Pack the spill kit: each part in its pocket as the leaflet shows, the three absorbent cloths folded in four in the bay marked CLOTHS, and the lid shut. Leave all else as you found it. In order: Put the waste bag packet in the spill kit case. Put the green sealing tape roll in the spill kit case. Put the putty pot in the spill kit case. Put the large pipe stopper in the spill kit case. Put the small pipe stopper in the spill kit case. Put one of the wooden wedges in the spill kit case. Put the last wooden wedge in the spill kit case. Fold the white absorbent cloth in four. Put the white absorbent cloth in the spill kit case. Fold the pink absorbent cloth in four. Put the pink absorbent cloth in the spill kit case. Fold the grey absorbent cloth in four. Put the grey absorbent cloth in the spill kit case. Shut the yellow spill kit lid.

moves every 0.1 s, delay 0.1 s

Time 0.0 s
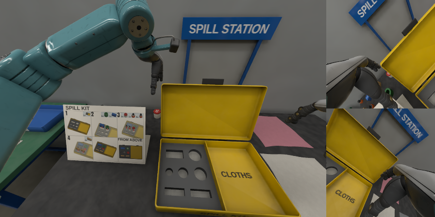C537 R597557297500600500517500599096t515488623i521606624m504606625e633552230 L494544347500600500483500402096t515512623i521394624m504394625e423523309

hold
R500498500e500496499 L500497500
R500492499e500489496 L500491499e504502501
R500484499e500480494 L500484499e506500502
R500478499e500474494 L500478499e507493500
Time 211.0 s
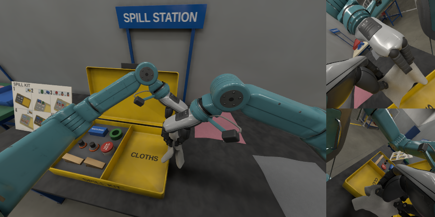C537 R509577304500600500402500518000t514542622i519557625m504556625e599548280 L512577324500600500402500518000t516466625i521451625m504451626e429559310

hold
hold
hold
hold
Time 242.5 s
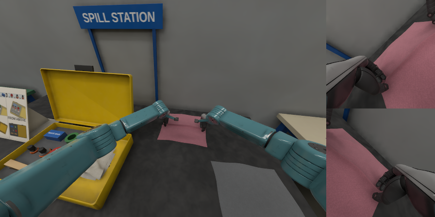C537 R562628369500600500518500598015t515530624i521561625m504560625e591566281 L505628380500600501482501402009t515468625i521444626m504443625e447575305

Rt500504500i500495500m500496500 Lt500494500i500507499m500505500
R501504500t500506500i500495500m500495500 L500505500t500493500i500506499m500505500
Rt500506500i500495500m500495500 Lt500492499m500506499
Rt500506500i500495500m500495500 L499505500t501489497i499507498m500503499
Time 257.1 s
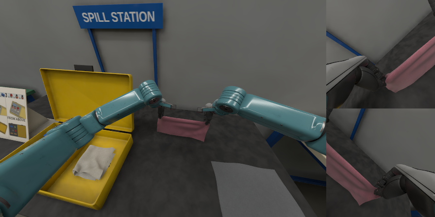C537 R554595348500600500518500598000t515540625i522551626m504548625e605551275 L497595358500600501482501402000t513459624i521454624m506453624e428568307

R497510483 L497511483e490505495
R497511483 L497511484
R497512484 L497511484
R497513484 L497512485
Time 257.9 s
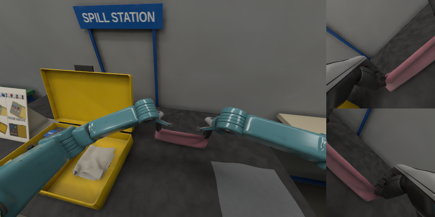C537 R552605334500600500518500598000t515540625i522551626m504548625e610557270 L494605345500600500482500402000t513459624i521454624m506453624e421575302

R497513486 L497513486
R498513486e503504496 L497513485
R498513486 L497513485
R497513485 L497513486
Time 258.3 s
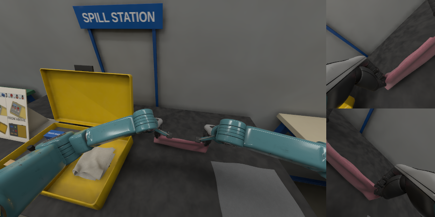C537 R550611328500600500518500598000t515540625i522552626m504548625e611560268 L493611338500600500482500402000t513459624i521454624m506453624e419579299

R497513485 L497514485
R498513485 L497513485
R498514485 L497513486
R498513486 L497513486
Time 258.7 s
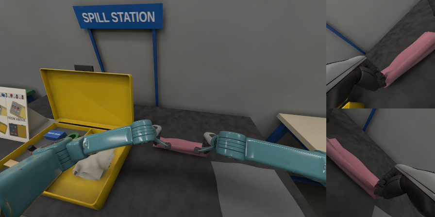C537 R549617321500600500518500598000t515540625i522552626m504548625e612563266 L492616332500600500482500402000t513459624i521454624m506453624e416582296

R498513486 L498514485
R497513485 L497513485e494505494
R497513485 L497512486e493504495
R498511488 L497511488
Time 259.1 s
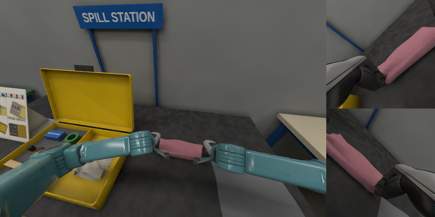C537 R548622315500600500518500598000t515540625i522552626m504548625e612567264 L491622326500600500482500402000t513459624i521454624m506453624e414585293

R499509490 L498509490
R499506493 L499506493
R499504496 L499504496
R500503499
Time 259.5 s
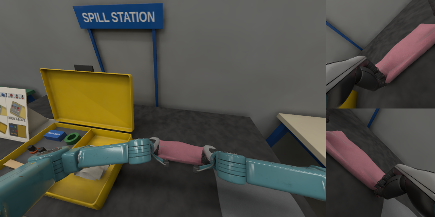C537 R547625311500600500518500598000t515540625i522552626m504548625e612569263 L490625322500600500482500402000t513459624i521454624m506453624e413587291

hold
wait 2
R500500499t503529486i497481491m501494496 L500500499t506473487i497516492m499507497
R500499498t501509495i499500499m500508500 L500500498499501499500t504494496i500496500m499493500
R499500496t500484500i499519500m500520501 L499500497t503517500i501478502m499476502
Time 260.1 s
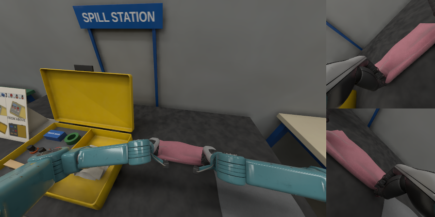C537 R547626311500600500518500598000t516540625i522552626m504549625e612570262 L490625322500600500482500402000t513459624i521454624m506453624e413587291

R499500495t499475500i500524500m501522501e501498500 L498499495500500500500t503525501i500470501m500468503
R499499494t500474500i499523498m501517500e501497500 L499498494t503528501i499473499m499476501
R499497495t500486500i499511499m500512500 L500498495t500514500i499486499m499490499
R499496495t500496500m500507500 L499496495t500504500i499496500m499499499
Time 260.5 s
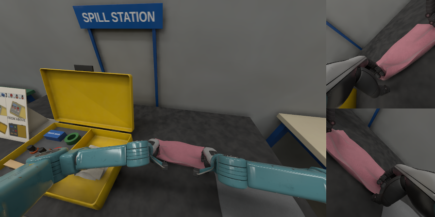C537 R547625309500600500518500598038t515520624i522574626m504571625e613569262 L490625320500600500482500402041t515480625i522426626m505423626e412587290

R499494496 L499494495
R499490497 L499490497i500501500
R499486498 L500486499
R500483500 L500482500
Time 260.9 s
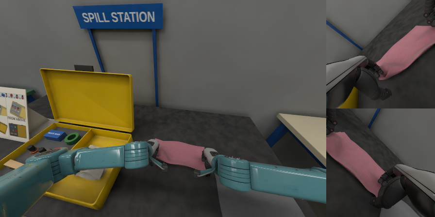C537 R547623307500600500518500598047t515516624i521578625m504578625e613569262 L489623318500600500482500402048t515485624i521422625m504422625e412587291

R500480502 L501480501
R501479503 L501479503
R501479504 L501480505
R501484504 L501484505
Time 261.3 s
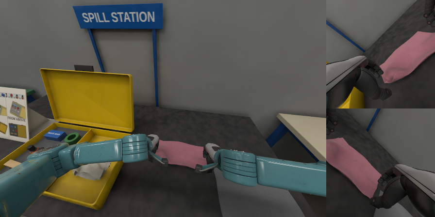C537 R547615308500600500518500598047t515516624i521578625m504578625e613565264 L489614318500600500482500402047t515485625i521422625m504422625e413585293

R500489504e502492503 L500489504
R500495502e501494502 L500494502
R500498501
hold
